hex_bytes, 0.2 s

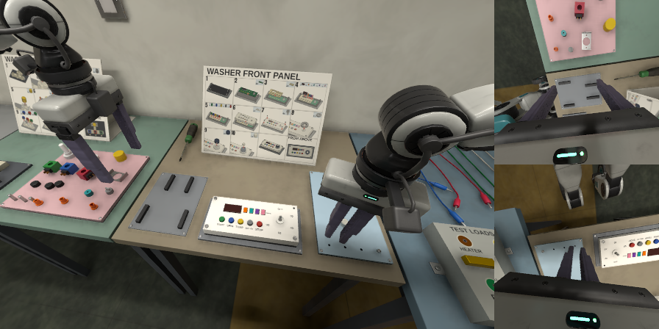R 181 372 179, 0 100 0, -90 0 44, 16. L -289 303 323, 0 100 0, 14 0 99, 101. Base. Camera 451, 0 70 71, 100 0 0

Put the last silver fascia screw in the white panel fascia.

7996D67FF7F280244ADF1800800800800800800364800800800
